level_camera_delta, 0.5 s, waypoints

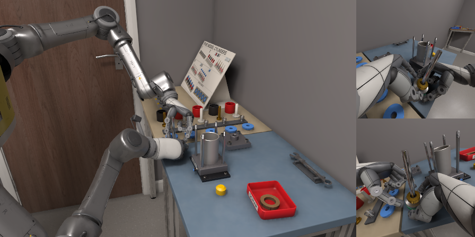R -18 484 809, 13 59 80, 99 -1 -15, 27, tips 13 19 134, 16 77 135, 7 48 68, -11 47 60. L -13 449 822, -21 78 -58, -94 0 34, 29, tips 13 -20 134, 16 -82 135, 7 -47 80, -11 -44 71. Base. Camera 500, -1 42 91, 100 2 0

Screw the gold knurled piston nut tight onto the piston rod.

R500500500500500500485t504527494i504475493m500500500r500500500 L495504483501500500499t500500500i500500500m500500500r500500500 B500500500
